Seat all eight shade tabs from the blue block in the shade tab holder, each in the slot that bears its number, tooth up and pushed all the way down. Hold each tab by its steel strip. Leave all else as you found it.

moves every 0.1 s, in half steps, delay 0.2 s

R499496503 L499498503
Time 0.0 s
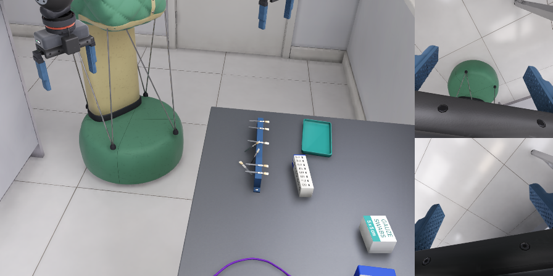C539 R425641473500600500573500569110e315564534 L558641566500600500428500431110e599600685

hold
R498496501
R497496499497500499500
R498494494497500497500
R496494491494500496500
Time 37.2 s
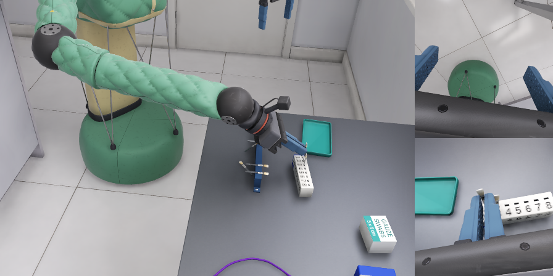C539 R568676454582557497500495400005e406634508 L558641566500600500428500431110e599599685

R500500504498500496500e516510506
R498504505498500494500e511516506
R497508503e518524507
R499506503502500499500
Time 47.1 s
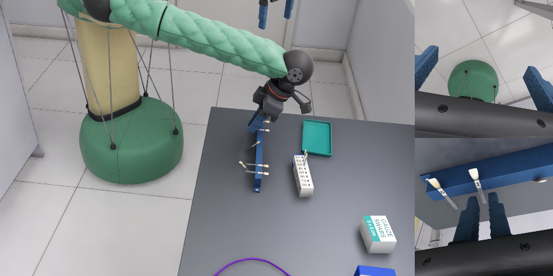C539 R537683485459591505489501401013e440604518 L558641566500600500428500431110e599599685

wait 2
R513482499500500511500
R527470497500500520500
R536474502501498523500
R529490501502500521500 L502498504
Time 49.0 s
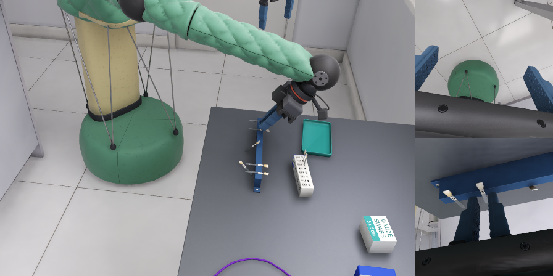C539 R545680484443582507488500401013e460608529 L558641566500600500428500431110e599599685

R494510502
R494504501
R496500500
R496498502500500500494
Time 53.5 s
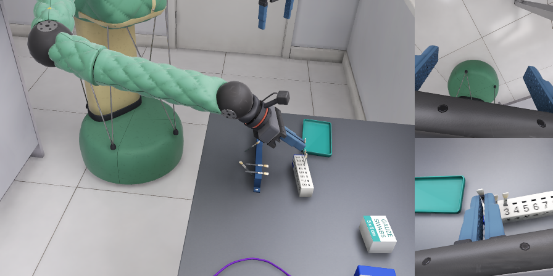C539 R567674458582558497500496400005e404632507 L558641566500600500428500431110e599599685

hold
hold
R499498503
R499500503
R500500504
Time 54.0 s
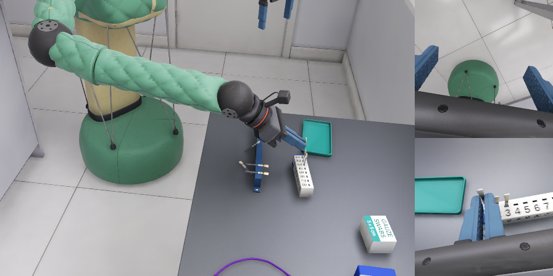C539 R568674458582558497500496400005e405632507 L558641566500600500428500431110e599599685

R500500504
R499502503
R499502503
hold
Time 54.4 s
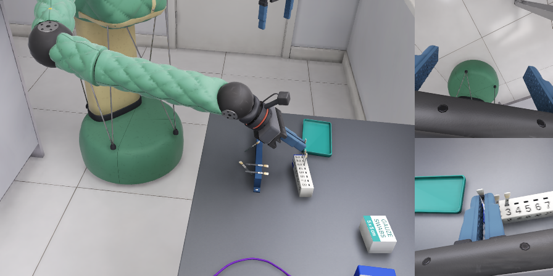C539 R567675458582558497500495400005e405632507 L558641566500600500428500431110e599599685

hold
hold
R497500503498500496500
R497504503498500494500
R497508503500500496500
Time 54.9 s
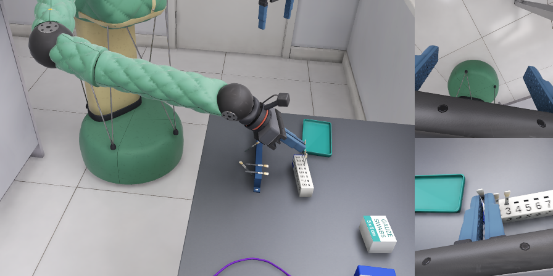C539 R567676458582557497500495400005e404633507 L558641566500600500428500431110e599599685

R501506502
R501508502503500501500e527514508
R502508504505500502500
R502506504505500502500
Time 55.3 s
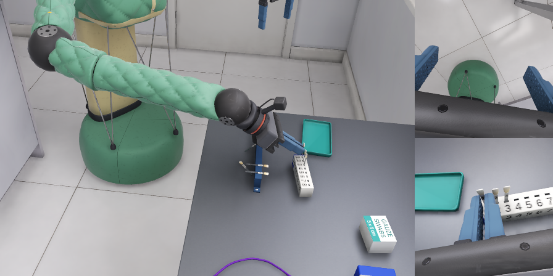C539 R567678458583556498500496400005e404635507 L558641566500600500428500431110e599599685

R499506503503500503504
hold
hold
hold
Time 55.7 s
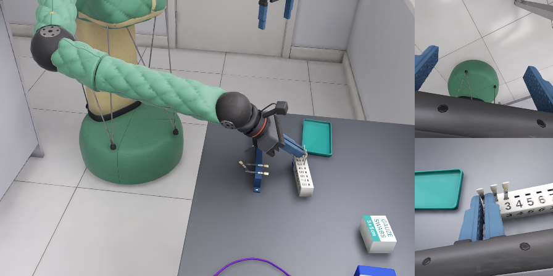C539 R567680458582557499500499400008e405635508 L558641566500600500428500431110e599599685

hold
R500496504
hold
hold
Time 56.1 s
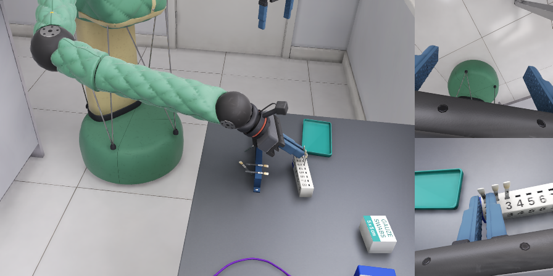C539 R567680458582557499500499400008e405635508 L558641566500600500428500431110e599599685

hold
R493494503
R486492502499500503505
R480488500500502511500
R480484500502502519500
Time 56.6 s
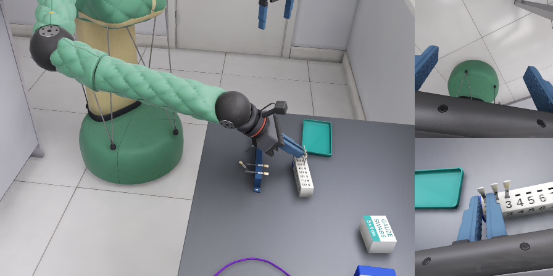C539 R566680458582557499500499400008e404635507 L558641566500600500428500431110e599599685

R472482497503502527500
R463484490503502533500
R453484481503504538500
R448488476503504538500
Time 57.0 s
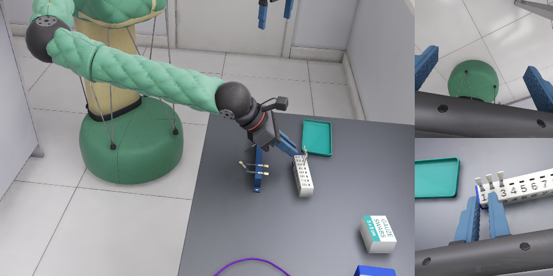C539 R560678456571571499498501400013e404626506 L558641566500600500428500431110e599599685

R446492475502504536500
R445496474501504537500
R444496472501504539500
R446500471501504539500
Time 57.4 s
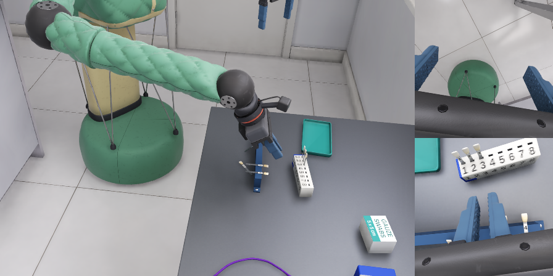C539 R549677451550587499495502400013e407617506 L558641566500600500428500431110e599599685

R450504474502504536500
R456506478501506537500
R463508481501506537500
R472510486500504535500
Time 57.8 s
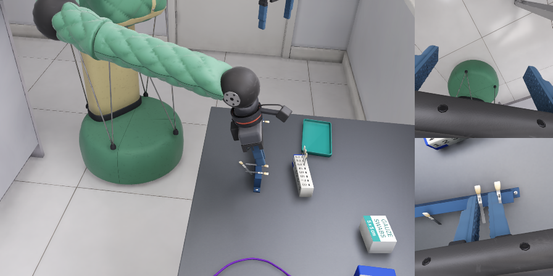C539 R538678445525597500491502400013e414611508 L558641566500600500428500431110e599599685

R479510492500504530500
R488506498500504524500
R496502502498502516500
R499500503
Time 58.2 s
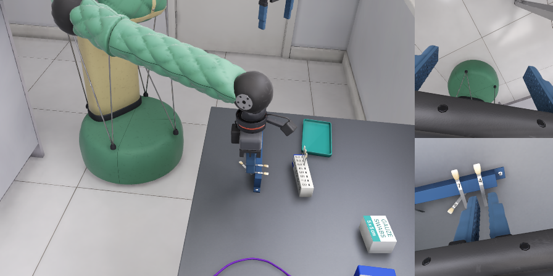C539 R534681442504600501487501401013e425610511 L558641566500600500428500431110e599599685

R497498503499500503500
hold
hold
hold
R499496503
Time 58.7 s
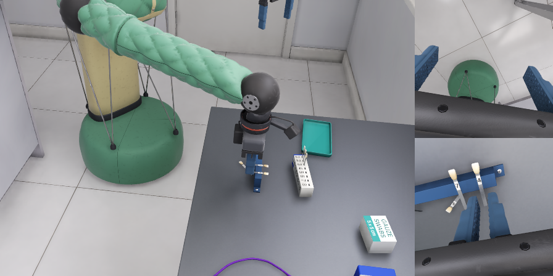C539 R534681442500600500487500401013e427610512 L558641566500600500428500431110e599599685

hold
R498496501
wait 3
R498502505
R498508505
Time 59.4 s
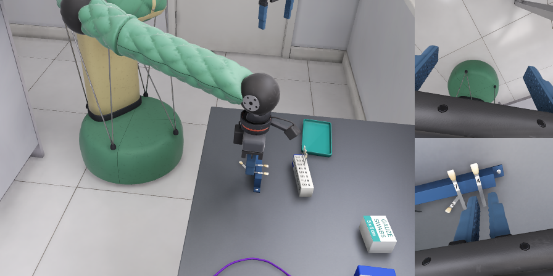C539 R534681442500600500487500401013e427610512 L558641566500600500428500431110e599599685

R499510503
R499504503
hold
R499496503500500500494
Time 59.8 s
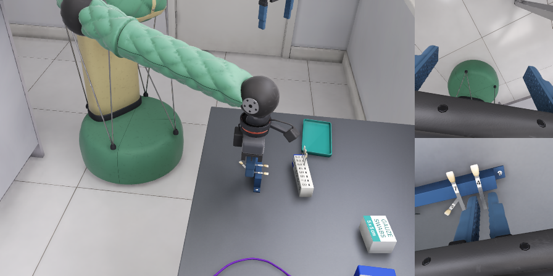C539 R534684442500600500487500401013e427611512 L558641566500600500428500431110e599599685

R499496503
hold
hold
hold
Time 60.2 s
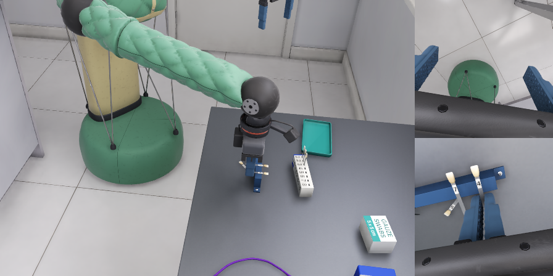C539 R534684442500600500487500401005e427611512 L558641566500600500428500431110e599599685

hold
R497492503
R499484507
R502470525
R504462549e507484501
R505466572
R509476592500498500500
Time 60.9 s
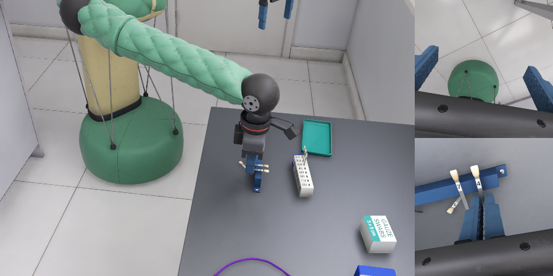C539 R534680445500600500487500401005e424607511 L558641566500600500428500431110e599599685

R510486600
R512492604
R511500602
R510506600
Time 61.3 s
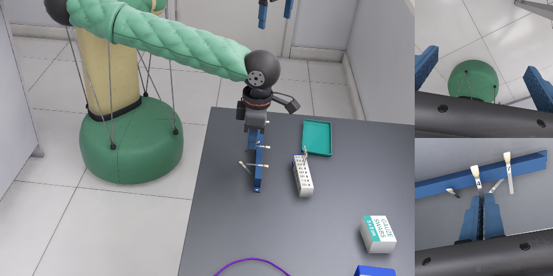C539 R536676464500600500488500401005e417603509 L558641566500600500428500431110e599599685

R508514584
R505520563502498499500
R502518534
R502510514
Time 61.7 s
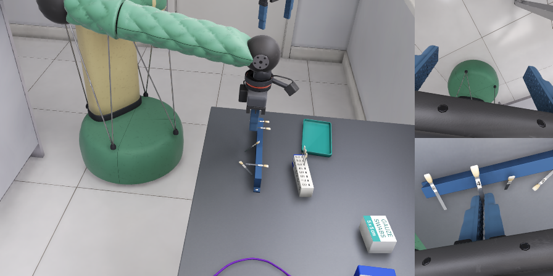C539 R539679482500600500488500401005e415603509 L558641566500600500428500431110e599599685

R500502504
hold
hold
hold
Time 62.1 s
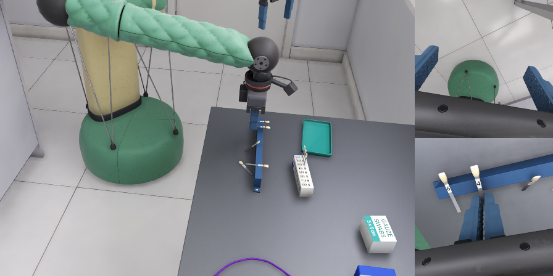C539 R539681485501600500489500401005e415604509 L558641566500600500428500431110e599599685

R498502501501500506500
R498508501499500509500
R499510503501500506500
R499506503499500503508
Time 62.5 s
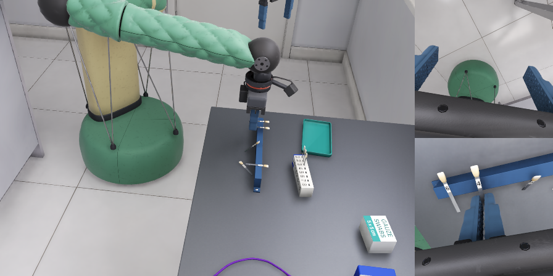C539 R539682485497600501489500401005e417604509 L558641566500600500428500431110e599599685

hold
R499498503
hold
hold
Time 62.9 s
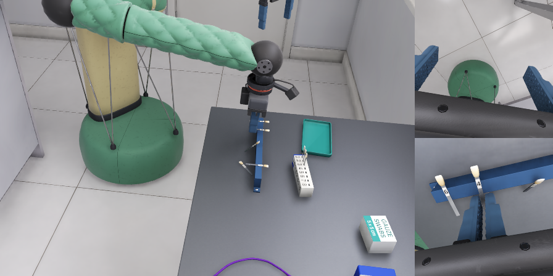C539 R539684485496600500489500401013e418604509 L558641566500600500428500431110e599599685

hold
R498484501
R498474501501500502500e523496508
R501472502502500510500
R503478503502500519500
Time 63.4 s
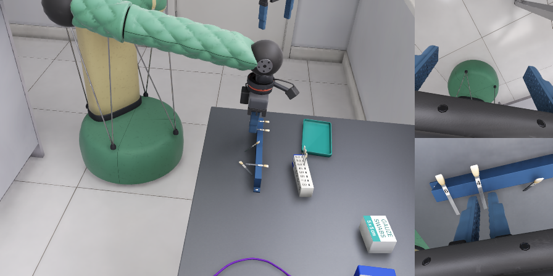C539 R539682485496600500489500401013e418603510 L558641566500600500428500431110e599599685

R507484501502500530500
R511488500503500533500 L501498502
R516490502504500535500
R513494501502500536500
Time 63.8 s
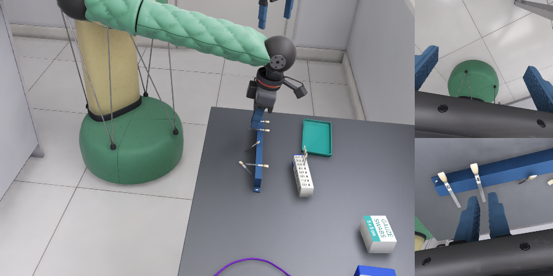C539 R540678485478597503489501401013e431601514 L558641566500600500428500431110e599599685

R514498503502500536500
R512502503502498536500
R508502503502498530500
R503502501501500522500
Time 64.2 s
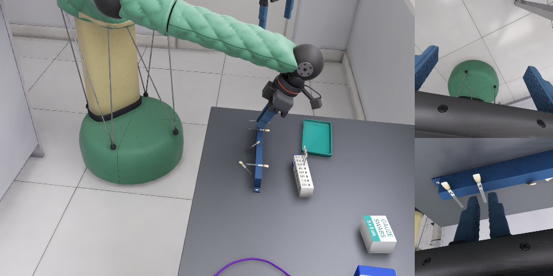C539 R544679484453588506489501401013e451604524 L558641566500600500428500431110e599599685

R498502501500500515500 L496496500
hold
R496498502499500503500
hold
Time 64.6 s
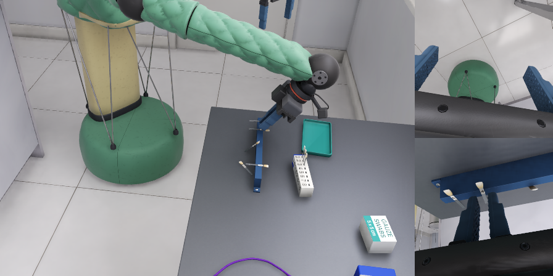C539 R545679485443582507489500401013e459608529 L558641566500600500428500431110e599599685

hold
L498498501
hold
hold
R496496502
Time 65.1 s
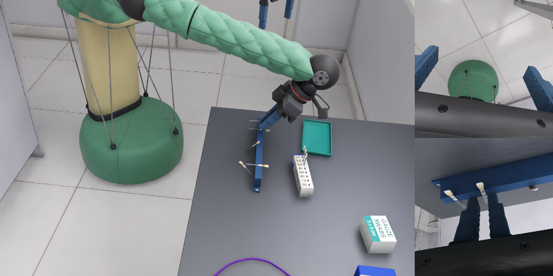C539 R545679484443582506489500401013e460608529 L558641566500600500428500431110e599599685

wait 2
R496504502
R496510502
R494510502
R496506502
hold
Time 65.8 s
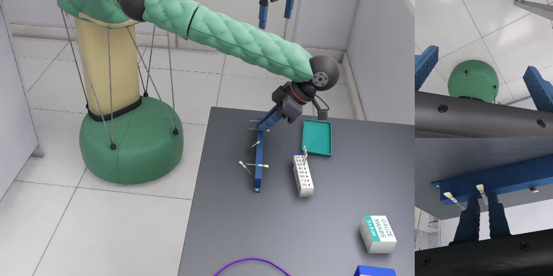C539 R545681485443582506489500401013e460609529 L558641566500600500428500431110e599599685

hold
hold
R494498502500500500494
hold
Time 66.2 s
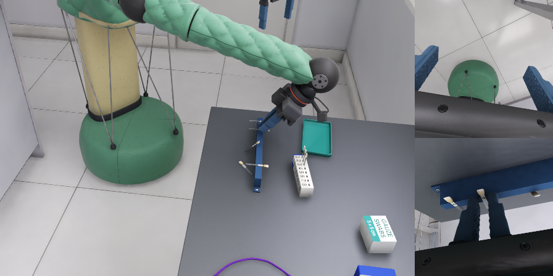C539 R545682485443582506489500401013e460609529 L558641566500600500428500431110e599599685

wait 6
R494498501
hold
hold
R496498500
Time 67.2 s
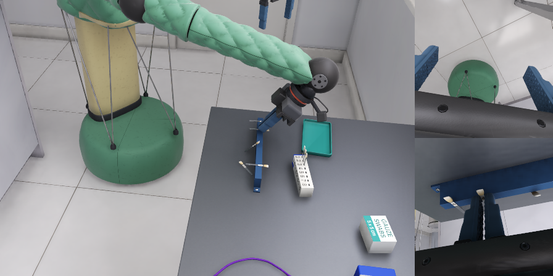C539 R544682485443582507489500401005e460609529 L558641566500600500428500431110e599599685

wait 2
R496492500
R496486500499500498500
R496480500500500489500
R497478497501500478500
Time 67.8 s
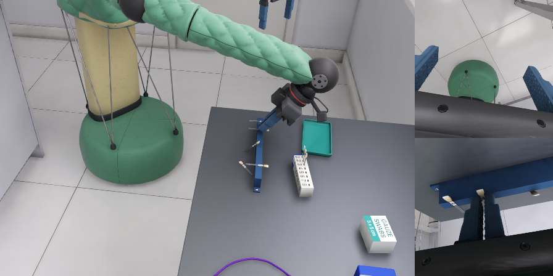C539 R544681484443582506489500401005e459608529 L558641566500600500428500431110e599599685

R498476490502500469500 L496496500
R503474486502500464500
R507476480501500462500
R510478474501500462500
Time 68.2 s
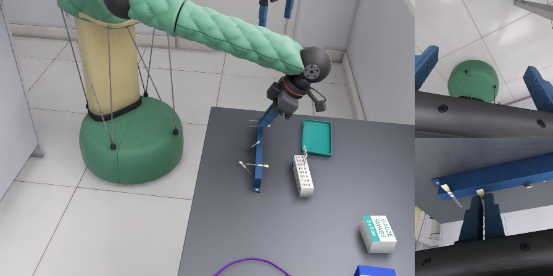C539 R545677482460592507489503401005e448603522 L558641566500600500428500431110e599599685

R513478468501500462500
R515480465502500460500
R518482462500500461500
R519486457500498461500 L499496503
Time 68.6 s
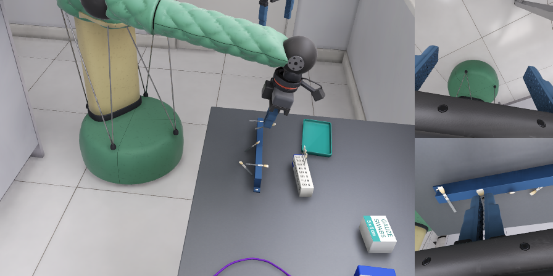C539 R548673476487599507491506401005e436602516 L558641566500600500428500431110e599599685

R520488456500498461500
R522490456501500462500
R523492457499500463500
R525494457499500461500
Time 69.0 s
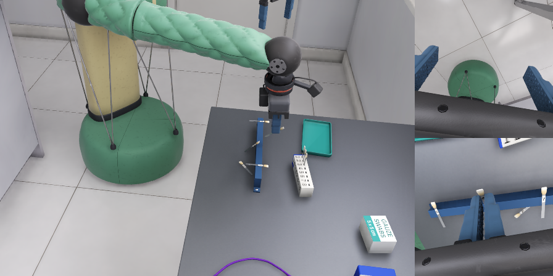C539 R552671466514599507493508401005e427606512 L558641566500600500428500431110e599599685

R525496457499500461500e495542498
R526498458499500461500e499546498
R525498461499500461500e500546500
R524502466499500461500e503556501 Le498506490
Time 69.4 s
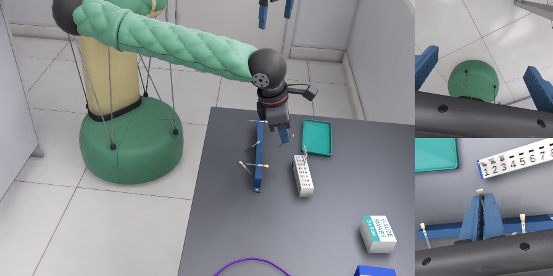C539 R558670457540591506496509400005e421612510 L558641566500600500428500431110e599599685

R524502470499500461500
R521504473497500462500
R521510478497500462500
R521508484499500461500
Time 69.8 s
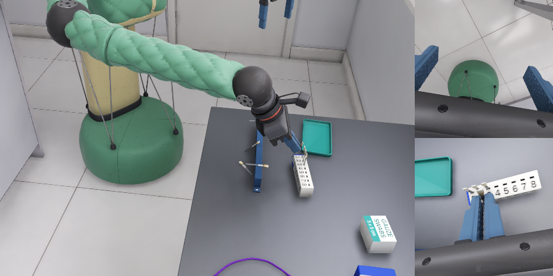C539 R563671449563577505498508400005e416621509 L558641566500600500428500431110e599598685

R516508491499502468500
R509506496498502475500 L499498503
R507500501497500484500
R503500503499500492500
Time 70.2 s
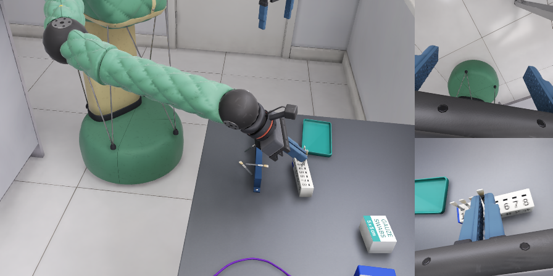C539 R567673446579561504500507400005e413632509 L558641566500600500428500431110e599598685

R502496506500500496500
hold
hold
hold
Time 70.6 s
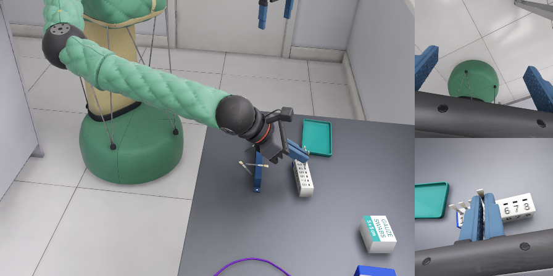C539 R567674446582558504500507400005e412634509 L558641566500600500428500431110e599598685

R499496503
hold
R502494506
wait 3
R499496503498500501500
